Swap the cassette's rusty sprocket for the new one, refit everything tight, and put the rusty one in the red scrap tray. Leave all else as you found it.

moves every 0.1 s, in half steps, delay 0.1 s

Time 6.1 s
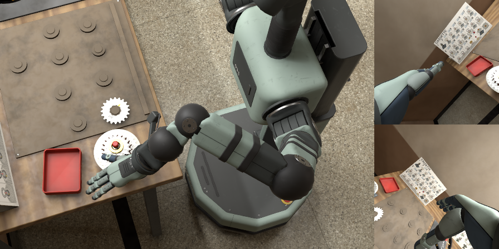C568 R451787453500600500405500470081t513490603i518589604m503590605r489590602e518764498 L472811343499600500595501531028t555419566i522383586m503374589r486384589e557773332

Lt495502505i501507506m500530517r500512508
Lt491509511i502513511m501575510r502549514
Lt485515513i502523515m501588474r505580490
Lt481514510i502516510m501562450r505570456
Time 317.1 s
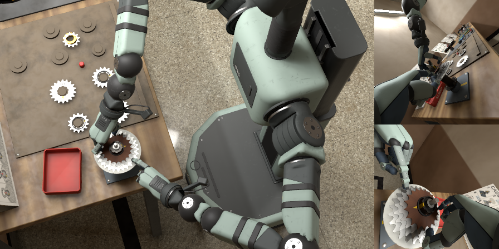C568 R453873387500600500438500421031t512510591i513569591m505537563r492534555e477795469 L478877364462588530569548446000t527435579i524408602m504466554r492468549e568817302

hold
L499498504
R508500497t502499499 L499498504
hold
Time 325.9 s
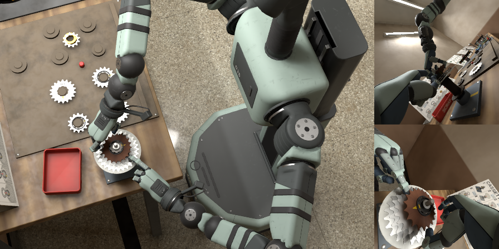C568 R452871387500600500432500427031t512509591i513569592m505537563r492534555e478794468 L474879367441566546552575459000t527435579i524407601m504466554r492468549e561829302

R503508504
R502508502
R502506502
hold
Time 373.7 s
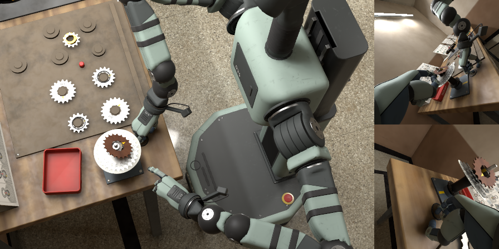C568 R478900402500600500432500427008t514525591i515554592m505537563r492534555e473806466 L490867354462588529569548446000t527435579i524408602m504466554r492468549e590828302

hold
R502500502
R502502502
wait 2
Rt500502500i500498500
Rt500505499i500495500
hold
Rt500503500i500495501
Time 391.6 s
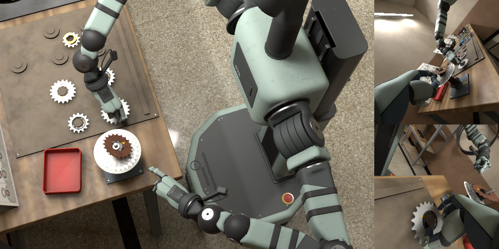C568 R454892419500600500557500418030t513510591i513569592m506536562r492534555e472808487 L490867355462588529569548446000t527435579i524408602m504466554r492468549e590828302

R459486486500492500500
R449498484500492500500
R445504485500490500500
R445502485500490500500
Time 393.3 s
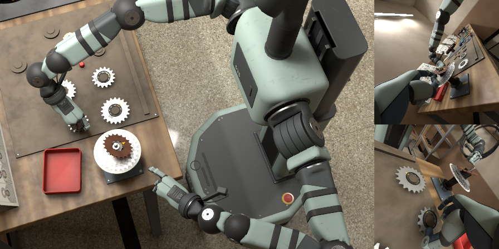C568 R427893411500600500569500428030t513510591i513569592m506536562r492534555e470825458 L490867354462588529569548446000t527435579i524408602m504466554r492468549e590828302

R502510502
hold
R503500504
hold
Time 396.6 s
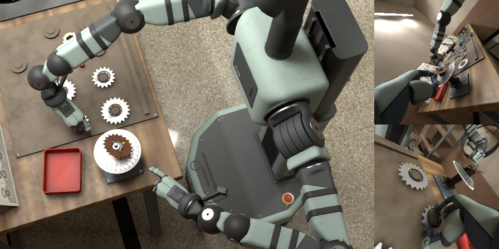C568 R428896411500600500569500428031t512509591i513569592m506536562r492534555e470826458 L490867354462588529569548446000t527435579i524408602m504466554r492468549e590828302

R499498506
R499498506t501500500
R501498506
R501498506
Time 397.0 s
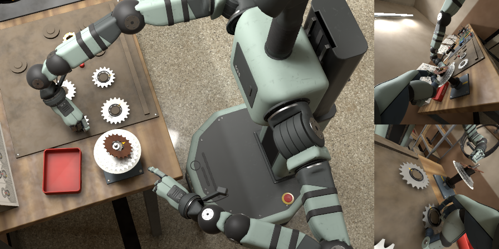C568 R427896411500600500569500428031t512509591i513569592m506536562r492534555e470827458 L490867354462588529569548446000t527435579i524408602m504466554r492468549e590828302

R499498506
R499498506
R501498506
hold
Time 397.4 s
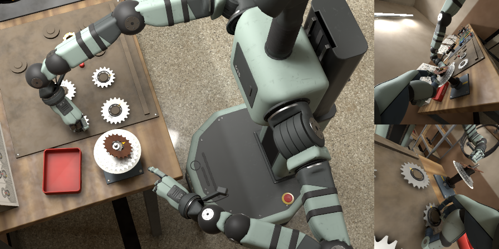C568 R426896412500600500569500428031t513509591i513569592m506536562r492534555e470828458 L490867354462588529569548446000t527435579i524408602m504466554r492468549e590828302

hold
hold
R504498501
R504496501
R504496501
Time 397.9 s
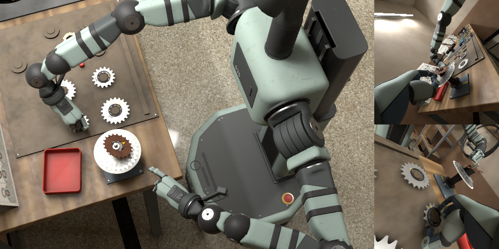C568 R426896412500600500569500428031t513509591i513569592m506536562r492534555e470827458 L490867354462588529569548446000t527435579i524408602m504466554r492468549e590828302

hold
hold
R504500501
R506500501
R508500499
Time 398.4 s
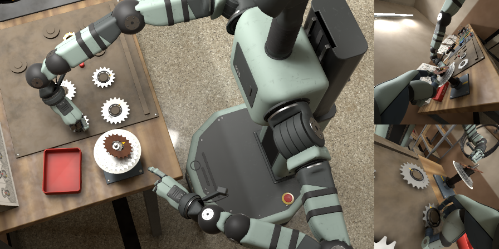C568 R426896412500600500569500428031t513509591i513569592m506536562r492534555e470827458 L490867354462588529569548446000t527435579i524408602m504466554r492468549e590828302

R506498499
R506498499
R506498499
R506498501
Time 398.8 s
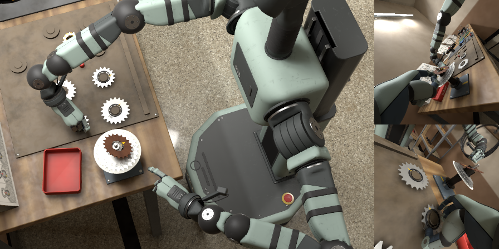C568 R427896411500600500569500428031t513509591i513569592m506536562r492534555e470826458 L490867354462588529569548446000t527435579i524408602m504466554r492468549e590828302

R506498501
hold
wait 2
R504498501
R506500499
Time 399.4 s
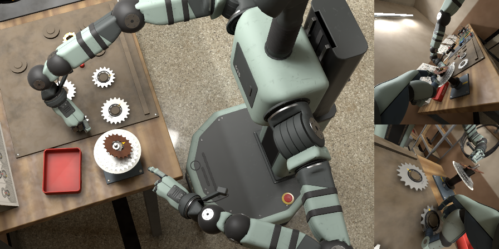C568 R428896410500600500569500428031t513509591i513569592m506536562r492534555e470826458 L490867354462588529569548446000t527435579i524408602m504466554r492468549e590828302

hold
hold
hold
R504498501
R506498501
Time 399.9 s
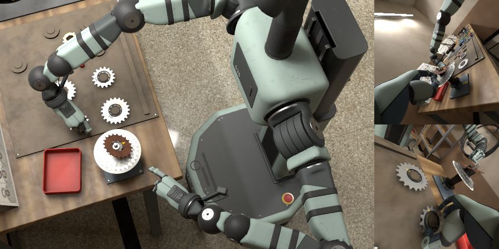C568 R428896410500600500569500428031t513509591i513569592m506536562r492534555e470825458 L490867354462588529569548446000t527435579i524408602m504466554r492468549e590828302

Rt500501500
R502498502
hold
hold
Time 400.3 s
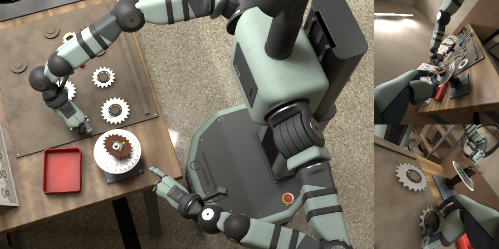C568 R429896409500600500569500428030t513510591i513569592m506536562r492534555e470825458 L490867354462588529569548446000t527435579i524408602m504466554r492468549e590828302

hold
R504498501
hold
hold
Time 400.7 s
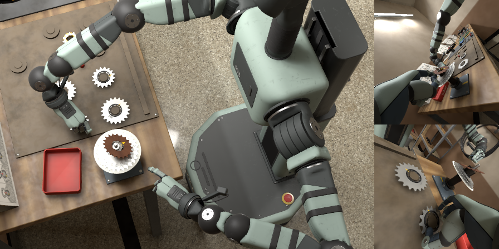C568 R429896409500600500569500428030t513510591i513569592m506536562r492534555e470825458 L490867354462588529569548446000t527435579i524408602m504466554r492468549e590828302

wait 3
R501488506
R501476508500502500500
R505474515500512500500
R510478525500526500500
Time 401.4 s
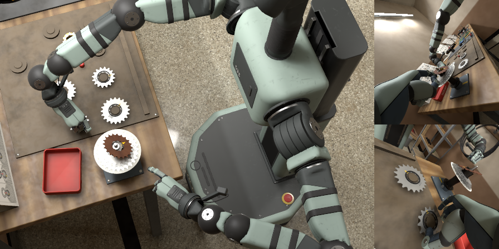C568 R429893410500600500568500426030t513510591i513569592m506536562r492534555e470821461 L490867354462588529569548446000t527435579i524408602m504466554r492468549e590828302

R519486540500544500500
R524494549500558500500e501470617
R525498553500562500500
R523500555500564500500
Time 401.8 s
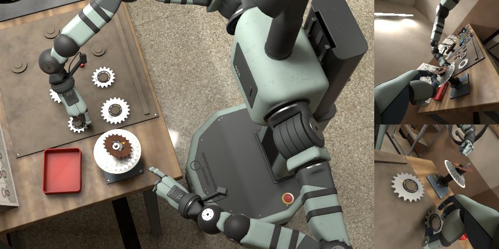C568 R432891419500600500537500407030t513510591i513569592m506536562r492534555e471814485 L490867355462588529569548446000t527435579i524408602m504466554r492468549e590829302

R525502553500564500500
R524502551500564502500
R524502551500564502500
R525502553500564500500
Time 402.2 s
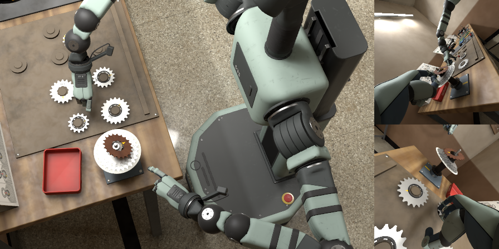C568 R437891430500600500489500401030t513510591i513569592m506536562r492534555e477814507 L490867355462588529569548446000t527435579i524408602m504466554r492468549e590829302

R523502553500564500500e533514564
R522502551500562500500
R522502549500560500500
R520502545500556500500
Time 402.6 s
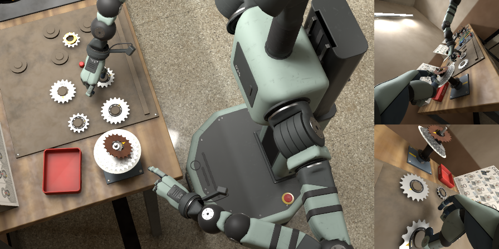C568 R442892441500600500444500417030t513510591i513569592m506536562r492534555e485816520 L490867355462588529569548446000t527435579i524408602m504466554r492468549e590828302

R516500536500546500500
R512500526500532500500
R508500515502516500500
hold
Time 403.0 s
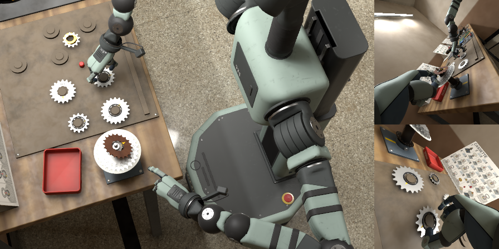C568 R445892448500600499422499437030t513510591i513569592m506536562r492534555e487816523 L490867355462588529569548446000t527435579i524408602m504466554r492468549e590828302

hold
hold
hold
R500500500
R500500498
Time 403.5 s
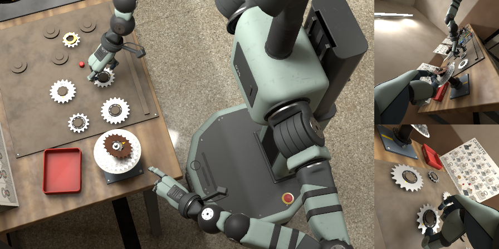C568 R445892448500600500421500439030t513510591i513569592m506536562r492534555e487816523 L490867355462588529569548446000t527435579i524408602m504466554r492468549e590828302

hold
hold
hold
R500508500
R498518498
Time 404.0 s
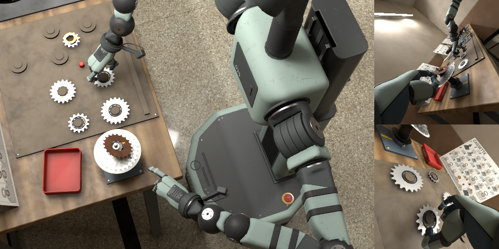C568 R445892448500600500421500439030t513510591i513569592m506536562r492534555e487816523 L490867355462588529569548446000t527435579i524408602m504466554r492468549e590828302

R498518498
R500510500
R502504502
hold
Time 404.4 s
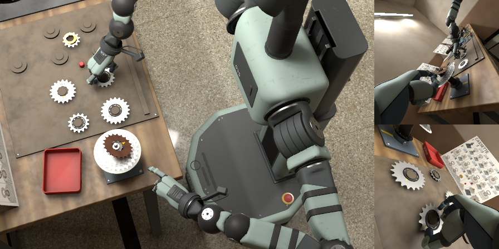C568 R445896448500600500421500439030t513510591i513569592m506536562r492534555e486817522 L490867355462588529569548446000t527435579i524408602m504466554r492468549e590828302

hold
hold
R500500500
hold
R502500502
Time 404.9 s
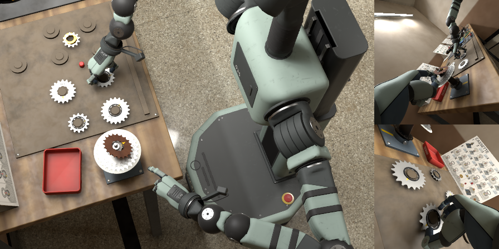C568 R445896448500600500421500439030t513510591i513569592m506536562r492534555e486817522 L490867355462588529569548446000t527435579i524408602m504466554r492468549e590828302

hold
hold
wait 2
R500500500
hold
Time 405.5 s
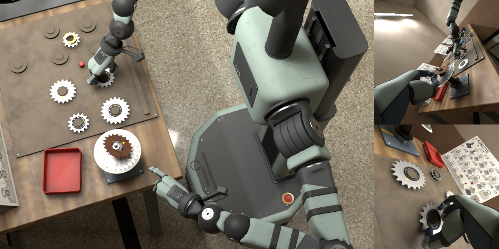C568 R445896448500600500421500439030t513510591i513569592m506536562r492534555e486817522 L490867355462588529569548446000t527435579i524408602m504466554r492468549e590828302

R502500502
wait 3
R502498500
hold
hold
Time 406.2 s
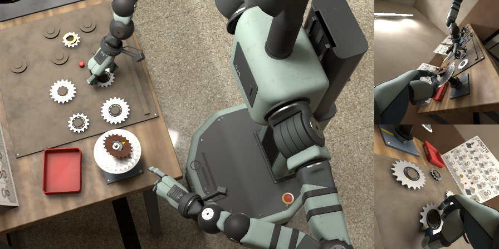C568 R445896448500600500421500439030t513510591i513569591m506536562r492534555e486817522 L490867355462588529569548446000t527435579i524408602m504466554r492468549e590828302

R500498502
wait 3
R500498500
R500498498
R498498498
R498498498
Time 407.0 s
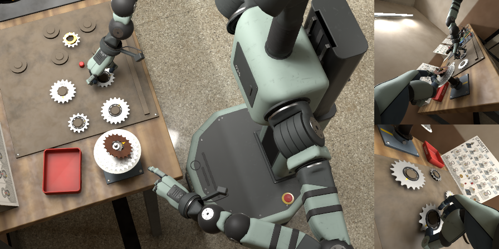C568 R444896447500600500421500439030t513510591i513569591m506536562r492534555e485817521 L490867355462588529569548446000t527435579i524408602m504466554r492468549e590828302

hold
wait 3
R502500500
hold
hold
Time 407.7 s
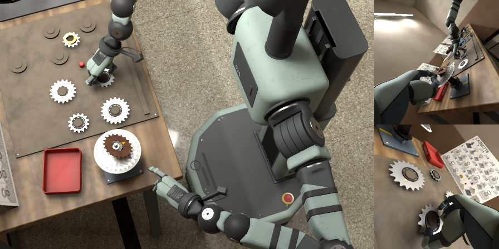C568 R444896447500600500421500439030t513510591i513569591m506536562r492534555e485817521 L490867355462588529569548446000t527435579i524408602m504466554r492468549e590828302

hold
R500498500
hold
hold
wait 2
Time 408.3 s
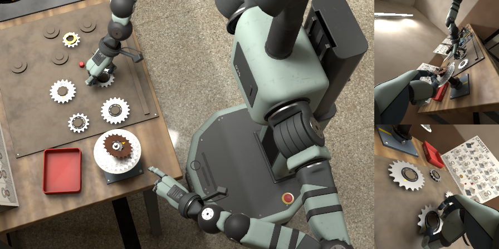C568 R444896447500600500421500439030t513510591i513569591m506536562r492534555e485817521 L490867355462588529569548446000t527435579i524408602m504466554r492468549e590828302

Lt500501502
Lt499513513i499500501m500502510r500500501
Lt495537526i497502502m500492534r500499502
Lt491560524i496504502m500466548r500499504
Lt489558513i497503501m501445539r500498505
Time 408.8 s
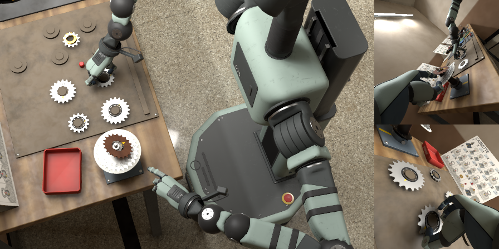C568 R444896447500600500421500439030t513510591i513569591m506536562r492534555e485817521 L490867355462588529569548446018t524465603i522409604m504461586r492468551e590828302

Lt489544500m501451519r500499504
Lt493525496r500499503
Lt496512497m500489499
Lm500496500
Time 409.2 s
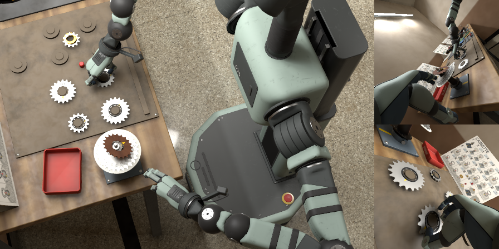C568 R444896447500600500421500439030t513510591i513569591m506536562r492534555e485817521 L490867355462588529569548446081t513509604i520411604m505412605r492467555e590828302

hold
hold
R503488504 L493492497506490489500t500492501i500508501m500505500
R504478501i500498500 L486486490513478478500t500488502i500512502m500508500
R509468492500494500500t500504500i500495500 L479480485517470469500t500486501i500514501m500511500
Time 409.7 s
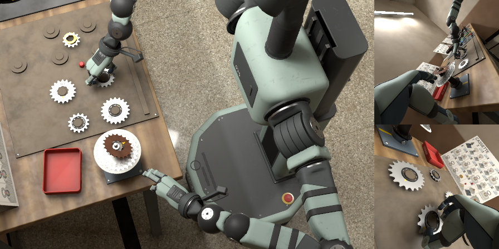C568 R444894447500600500421500439030t513510591i513569591m506536562r492534555e486816521 L489866354466589530575545452080t513507604i520415605m505413605r492466556e588825302

R511460478500488500500t501507500i501492500 L475478482522466462500t500488500i500512500m500511500e462456500
R515454455500478500500t501510500i501490500 L470476480524464458500t500490500i500511500m500511500
R522454436500468500500t501511500i501489500e482478466 L470476480524462458500t500490500i500511500m500511500
R524452425500462500500i501495500 L470476480522460458500t500489500i500511500m500511500
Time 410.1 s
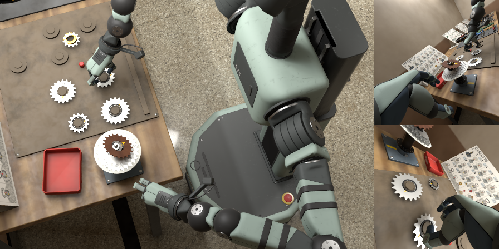C568 R446885439500600500430500429018t514517591i514560592m506536562r492534555e484811517 L484861350484591539595526480051t513492605i520430605m505426605r492466556e579814302

R526452423500460500500i501496500 L473478482524460458500t500489500i500505500m500511500
R526450425500462500500i500499500 L473478484524460458500t500497500i500505500
R525454431500466498500t500495499i501496499m500500499 L476482490524462458500t500497500i500504500m500505500
R519464444498472500500t500496499i500499500m499500500 L473486496524462458500t500497499i500503499m500502499
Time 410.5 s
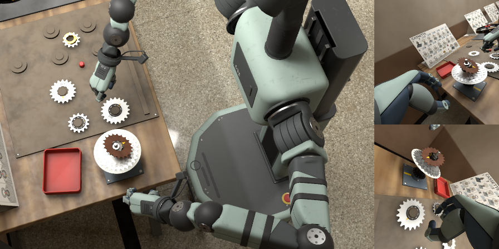C568 R452875423500600501453501412009t514524591i515555592m506536562r492534555e480804506 L478857346499585552599494511032t513483605i520439605m505438605r492466556e569803306

R514474461498478500500t501501500 L472488504524460458500t501484496i499507498m500507497r500500498
R509486480t500501500i500499500 L468494517523460456500t500499500i499500500m500502500r499500500
Rt500504499i500497499m500501499r500500498 L466498528524462458500t500494499i499503500m500504500r500500499
Rt500501500i500501500m500501500r500500501 L466504540524462458500t499506501i500497501m500499501r500500501
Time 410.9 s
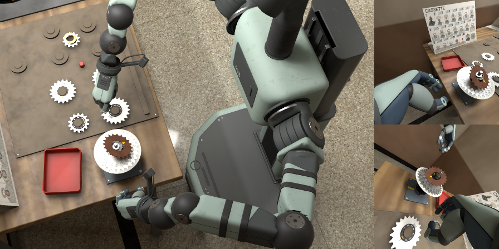C568 R454871415500600500465500406010t514522591i515553592m505536562r492534555e479801502 L472855348507575566587463532018t513474603i520444604m505443604r492466555e559797311

Rt500501500i500500499r500500501 L469508548522462458500t500504501m500499501
Rt500501500i499502500m500500501r500500501 L471510547522464460500
R502498502t500501500 L473510545520466462500
Ri500501501 L480508538517472469500t500501500
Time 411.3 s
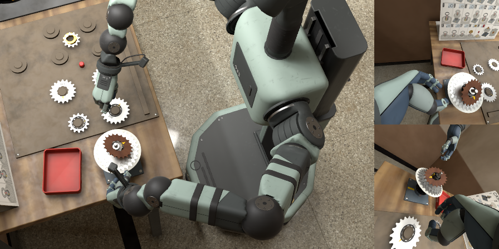C568 R454871415500600500464500407008t514524590i515553591m505537562r492534556e479801502 L464856359507557582555429545025t513479604i519441605m505442605r492466556e541795320

L486504529513478480500
L494502513506488489500
L501500504
hold
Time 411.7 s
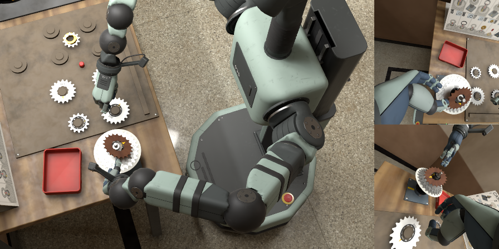C568 R454871415500600500464500407008t514525590i515554592m505537562r492534555e479801502 L460857364504550587538419545026t513480604i519441605m505441606r492466556e536797322

hold
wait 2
L502498498
hold
hold
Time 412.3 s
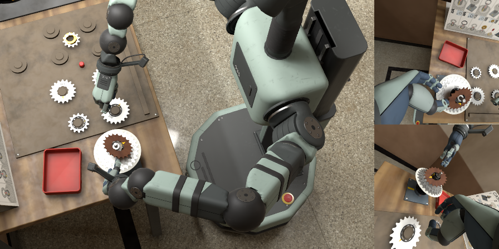C568 R454871415500600500464500407008t514525590i515554592m505537562r492534555e479801502 L460857363504550586538419545026t513480604i519441605m505441606r492466556e536797322

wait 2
L503506516500498500500
L501512530498494502500
L499512533
L500510526500496500500
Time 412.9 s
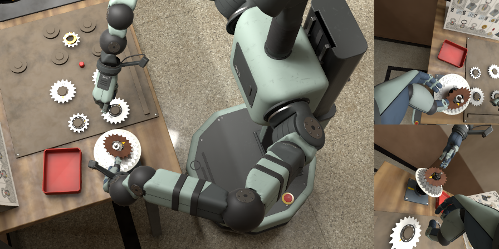C568 R454871415500600500464500407008t514525590i515554592m505537562r492534555e479801502 L460859367501551586538420546026t513480604i519441605m505441606r492466556e536797322

L502508522500498500500
L503508516
L502506514
L502506514
